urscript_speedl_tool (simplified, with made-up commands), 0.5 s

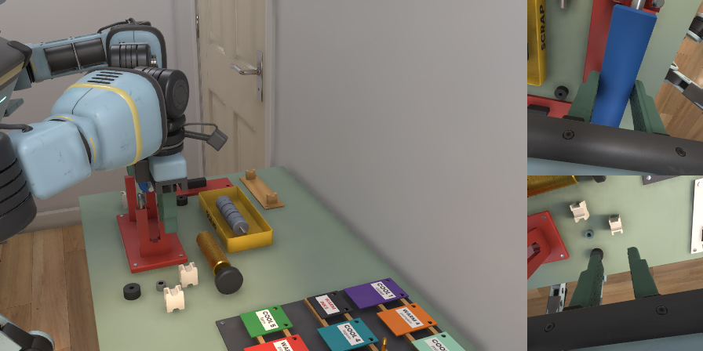R -152 408 738, 0 100 0, 36 0 -93, 29. L -242 416 967, 0 100 1, -93 0 -36, 35. Base. Camera 1381, 0 41 91, 100 0 0

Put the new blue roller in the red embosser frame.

right: speedl(in_tool([0.000, 0.000, 0.000, 0.00, 0.00, 0.00]), a=5)
right: rq_move(188)
left: speedl(in_tool([0.000, 0.000, 0.046, 0.00, 0.00, 0.00]), a=5)
left: rq_move(187)
set_base([0.000, 0.000, 0.000])
